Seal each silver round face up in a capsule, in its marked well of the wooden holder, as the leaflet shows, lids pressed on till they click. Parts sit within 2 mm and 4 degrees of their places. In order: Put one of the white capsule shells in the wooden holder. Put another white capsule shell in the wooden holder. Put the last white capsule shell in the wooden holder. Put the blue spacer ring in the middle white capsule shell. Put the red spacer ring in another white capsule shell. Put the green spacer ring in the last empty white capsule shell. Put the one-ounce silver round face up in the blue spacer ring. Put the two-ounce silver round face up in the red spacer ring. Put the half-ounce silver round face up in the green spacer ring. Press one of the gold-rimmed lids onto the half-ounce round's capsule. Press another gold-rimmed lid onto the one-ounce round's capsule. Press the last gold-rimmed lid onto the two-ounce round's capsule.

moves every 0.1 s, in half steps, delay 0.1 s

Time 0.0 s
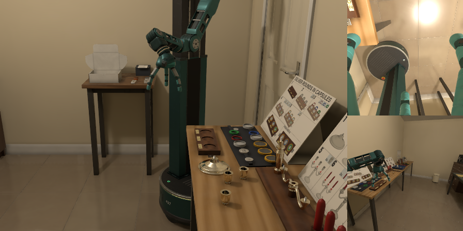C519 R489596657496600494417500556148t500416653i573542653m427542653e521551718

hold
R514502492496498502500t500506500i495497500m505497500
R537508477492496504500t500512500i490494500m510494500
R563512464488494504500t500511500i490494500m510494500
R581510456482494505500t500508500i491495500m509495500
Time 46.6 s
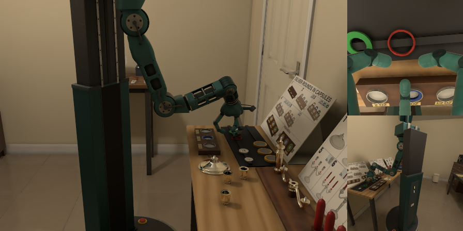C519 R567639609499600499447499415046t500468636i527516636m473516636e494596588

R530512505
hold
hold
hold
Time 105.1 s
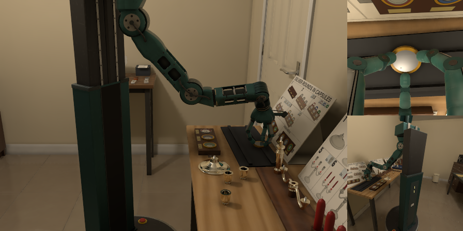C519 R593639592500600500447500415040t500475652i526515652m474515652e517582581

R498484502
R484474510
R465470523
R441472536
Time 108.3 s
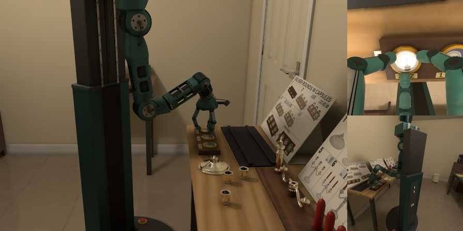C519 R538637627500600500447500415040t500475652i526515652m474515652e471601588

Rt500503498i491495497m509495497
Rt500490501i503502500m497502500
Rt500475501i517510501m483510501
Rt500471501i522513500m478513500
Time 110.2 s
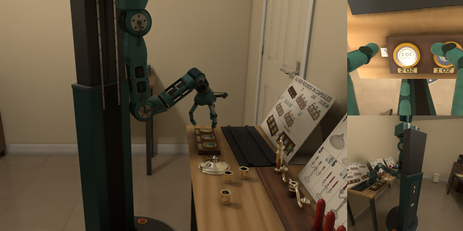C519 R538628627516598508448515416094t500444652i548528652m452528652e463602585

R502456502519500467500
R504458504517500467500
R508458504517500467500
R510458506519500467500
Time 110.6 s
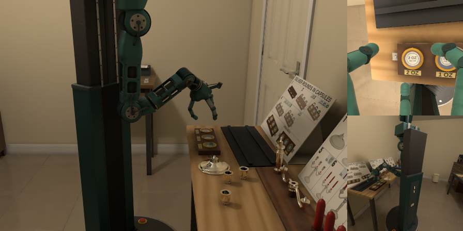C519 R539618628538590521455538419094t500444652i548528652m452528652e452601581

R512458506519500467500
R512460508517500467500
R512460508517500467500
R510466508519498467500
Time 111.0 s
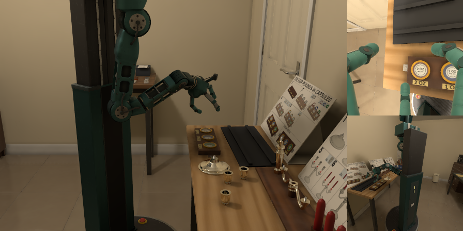C519 R542609629558575532466558426094t500444652i548528652m452528652e443599579

R508472506519498467500
R506482502513500474500
hold
R500498500502500496500
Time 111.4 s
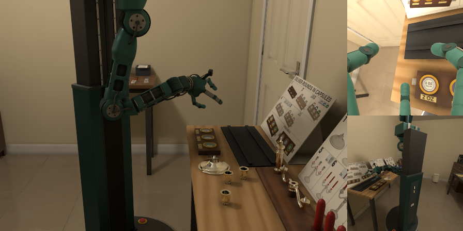C519 R544603630571558540480571433094t500444652i548528652m452528652e438598578

R500500500
hold
hold
hold
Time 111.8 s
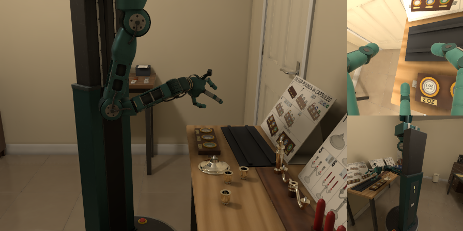C519 R544603630572557540480572433094t500444652i548528652m452528652e438598578

hold
hold
hold
hold
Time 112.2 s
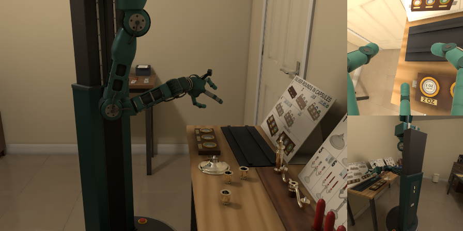C519 R544603630572557540480572433094t500444652i548528652m452528652e438598578

hold
hold
hold
hold
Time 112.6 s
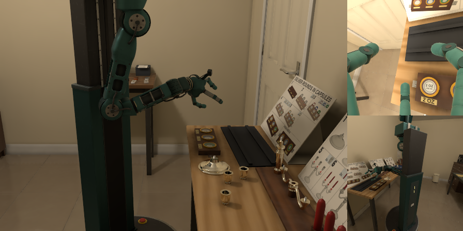C519 R544603630572557540480572433094t500444652i548528652m452528652e438598578

done
